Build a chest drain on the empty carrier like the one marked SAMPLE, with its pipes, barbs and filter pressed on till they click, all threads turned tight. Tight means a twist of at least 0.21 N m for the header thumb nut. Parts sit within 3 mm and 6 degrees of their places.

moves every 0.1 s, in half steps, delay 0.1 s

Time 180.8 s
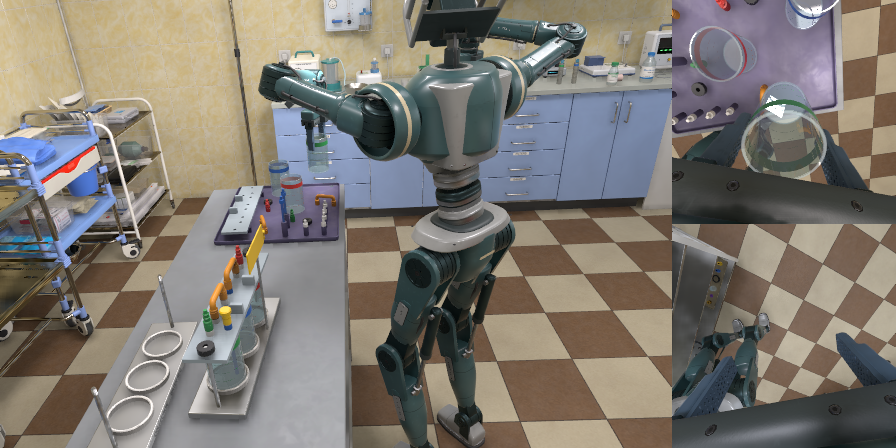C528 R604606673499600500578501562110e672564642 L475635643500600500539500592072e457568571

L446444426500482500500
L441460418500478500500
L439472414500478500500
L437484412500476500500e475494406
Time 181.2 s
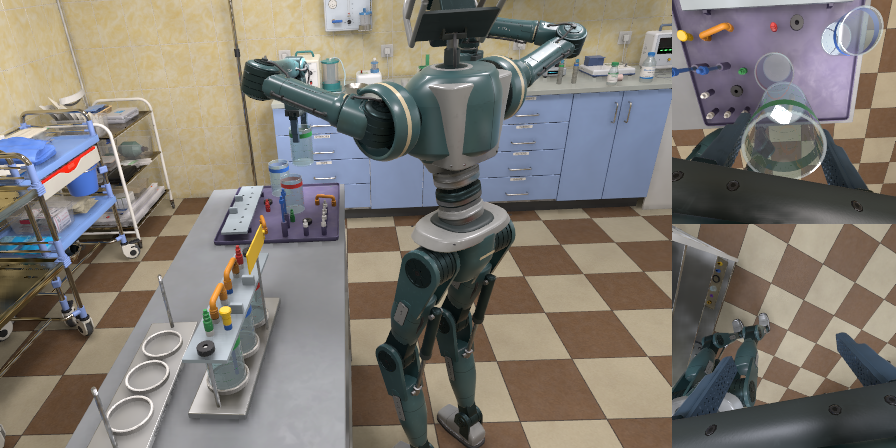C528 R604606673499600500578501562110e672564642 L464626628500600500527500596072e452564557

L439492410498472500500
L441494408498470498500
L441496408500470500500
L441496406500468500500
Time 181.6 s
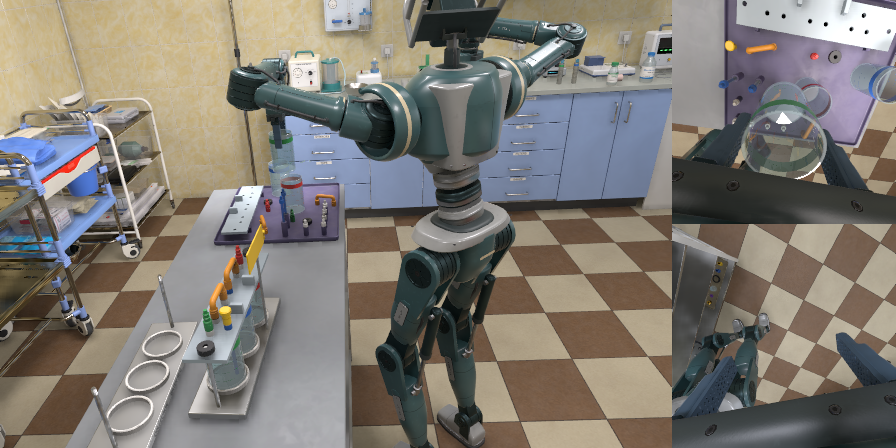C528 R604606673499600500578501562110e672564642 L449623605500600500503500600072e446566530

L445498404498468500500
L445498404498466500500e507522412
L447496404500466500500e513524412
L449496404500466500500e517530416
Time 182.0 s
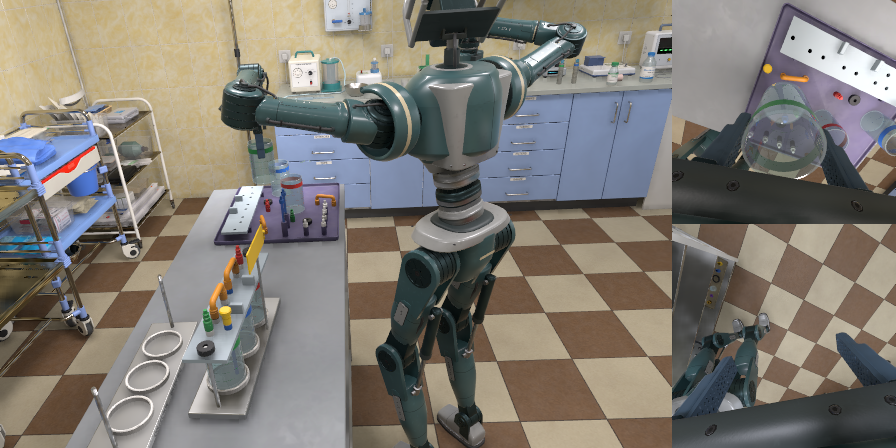C528 R604606673499600500578501562110e672564642 L437623584500600500477500597072e448571510

L451496402500464500500
L451496402498464500500
L453496402498464500500
L455496400500464500500
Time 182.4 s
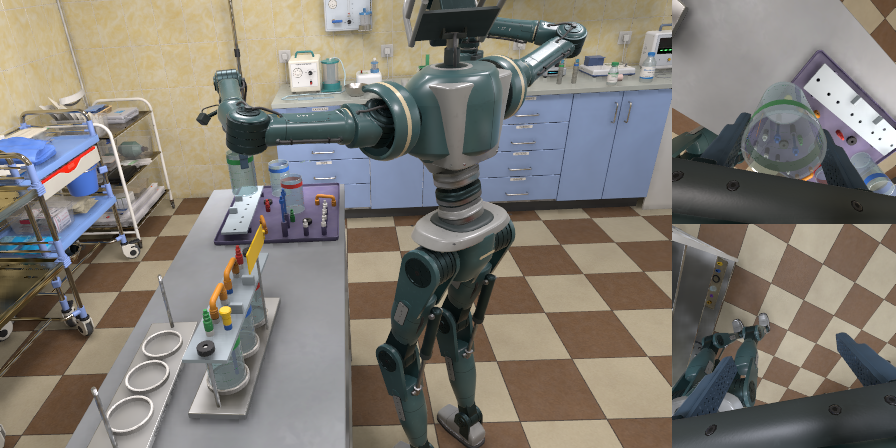C528 R604606673499600500578501562110e672564642 L427622563501600500451500587072e453580494

L455496398500464500500
L457498398500464500500
L459496400498464500500
L461496398498464500500
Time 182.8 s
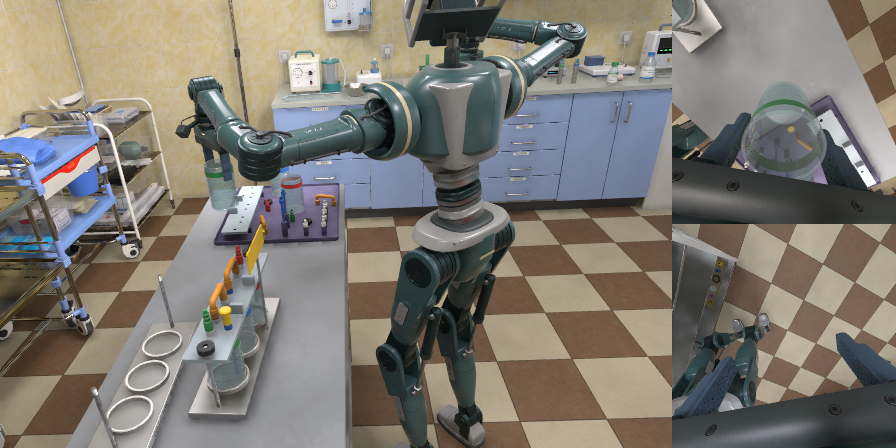C528 R604606673499600500578501562110e672564642 L418622540501600500429500570072e460589483

L461496398500464502500e528540472
L463496396500466502500
L465498396500468500500
L467498396498468500500e522502478
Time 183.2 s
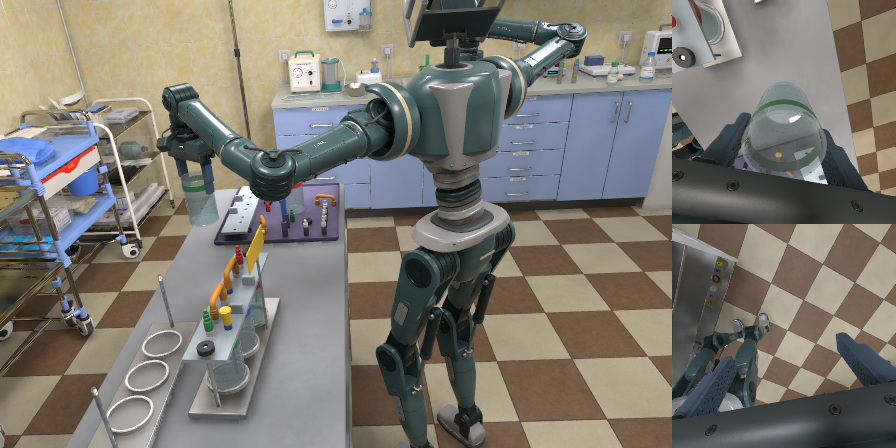C528 R604606673499600500578501562110e672564642 L410621517500600501413500550072e466597477

L467496396498468500500e520484478
L469496396498470500500e520482480
L471496396500472502500e514482484
L473496394500474502500e512478486
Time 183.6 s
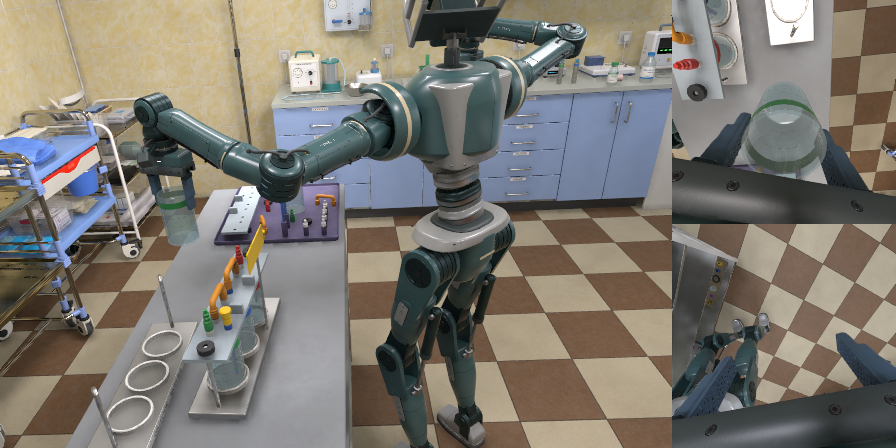C528 R604606673499600500578501562110e672564643 L404621494501600501404500528072e470594473

L473496394498474500500e506470492
L475496394498476500500e500472498
L475500396498480502500e492480504
L479526406500484502500
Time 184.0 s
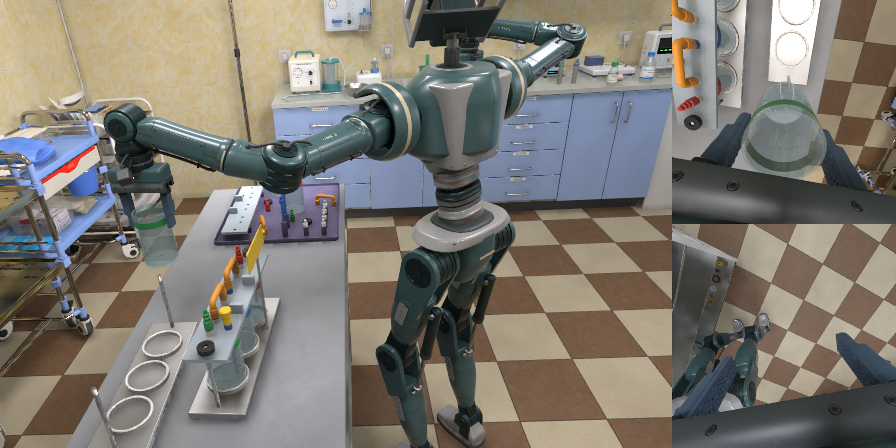C528 R604606673499600500578501562110e672565643 L399620470500600500400500509072e470588472

L482556424500486502500
L486582446498490500500
L490598468498496500500
L494604482498498502500
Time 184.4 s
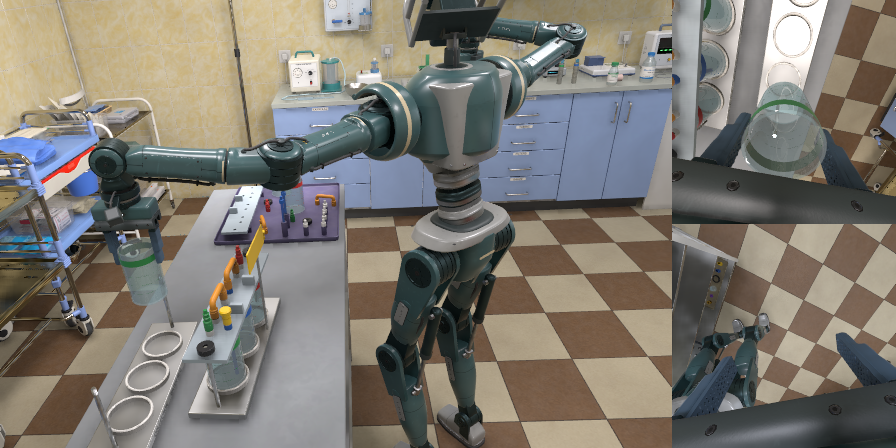C528 R604606673499600500578501562110e672565643 L397634458501600500400501502072e469588473

L498602488e502516500
L500584494e498518504
L498560500
L498528502
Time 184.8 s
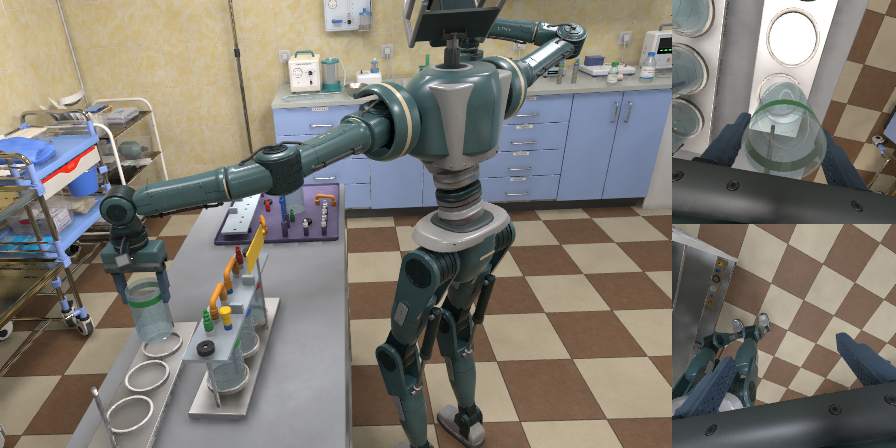C528 R604606673499600500578501562110e672565643 L396654455500600500400500501072e469591473

hold
L500498500
L500500500
hold
hold
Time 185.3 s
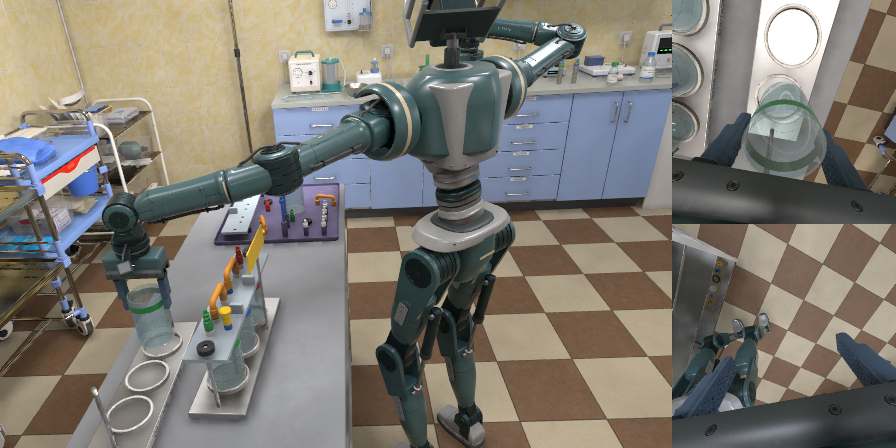C528 R604606673499600500578501562110e672565643 L396657455500600500400500501072e468592474

L504502500
L506506500
L508508498
L508508498
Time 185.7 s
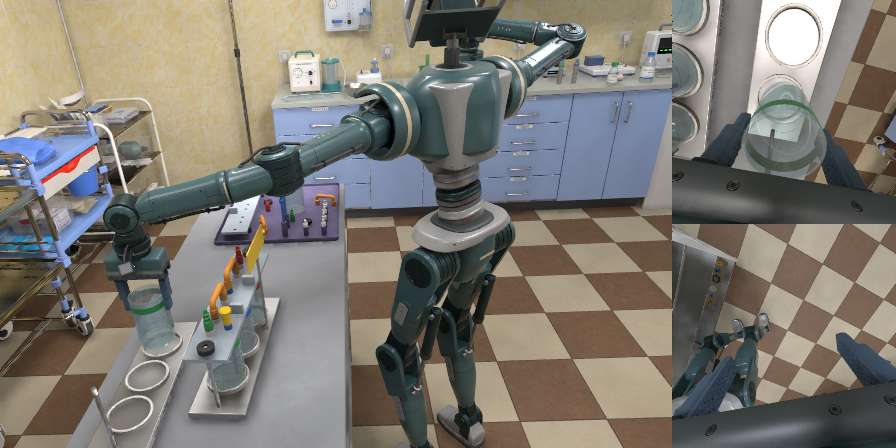C528 R604606673499600500578501562110e672565643 L397658455500600500400500501072e469592473

L508508498
L504508500
L502508500
L500508502
